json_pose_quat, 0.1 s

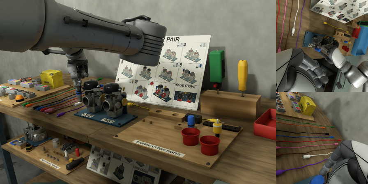R 588 165 942, 1 3 -100, 77 64 3, 15, tips 15 29 134, 16 71 135, 7 47 71, -12 45 63. L 576 361 1159, -58 -80 18, -27 39 88, 22, tips 15 -31 134, 25 -69 136, 6 -70 135, -11 -70 131. Base. Camera -33 -636 1204, 74 60 -30, 61 -79 -8
{"right": {"position": [0.588, 0.165, 0.942], "rotation": [0.003, -0.425, -0.905, -0.015], "gripper": 0.015, "thumb": [0.015, 0.029, 0.134], "index": [0.016, 0.071, 0.135], "middle": [0.007, 0.047, 0.071], "ring": [-0.012, 0.045, 0.063]}, "left": {"position": [0.576, 0.361, 1.159], "rotation": [0.765, 0.548, -0.331, -0.063], "gripper": 0.022, "thumb": [0.015, -0.031, 0.134], "index": [0.025, -0.069, 0.136], "middle": [0.006, -0.070, 0.135], "ring": [-0.011, -0.070, 0.131]}, "base": [0.000, 0.000, 0.000]}

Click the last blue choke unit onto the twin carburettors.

{"right": {"thumb": [0.015, 0.028, 0.134], "index": [0.016, 0.072, 0.135], "middle": [0.007, 0.047, 0.076], "ring": [-0.011, 0.044, 0.069]}, "left": {"thumb": [0.015, -0.032, 0.135]}}
